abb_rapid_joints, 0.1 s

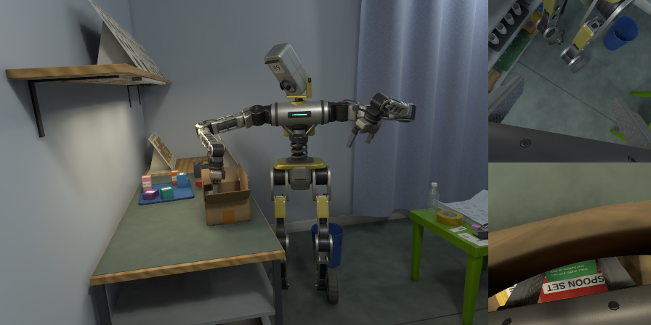R joints 56 72 -71 101 69 -80 103, 410 -406 67, 4 -13 -99, -95 -30 0, 61. L joints 84 67 -70 109 124 -108 -92, 323 255 275, -40 -31 -87, -61 79 0, 110. Torso joints 439. Base. Camera 1805 -36 556, -96 -15 -23, -14 99 -6
T_ROB_R: MoveAbsJ [56.0,71.7,-71.1,101.4,69.2,-80.4,103.3], vmax, fine, tool0;
T_ROB_R: g_MoveTo 61.1;
T_ROB_L: MoveAbsJ [84.2,66.9,-70.4,108.6,123.5,-107.7,-91.7], vmax, fine, tool0;
T_ROB_L: g_MoveTo 110.0;
Set_torso [439.2];
Set_base [0.0,0.0,0.0];

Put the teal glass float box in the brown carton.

T_ROB_R: MoveAbsJ [58.1,72.5,-71.4,102.4,70.4,-82.0,103.3], vmax, fine, tool0;
T_ROB_L: MoveAbsJ [84.1,66.9,-70.4,108.6,123.5,-107.6,-91.8], vmax, fine, tool0;
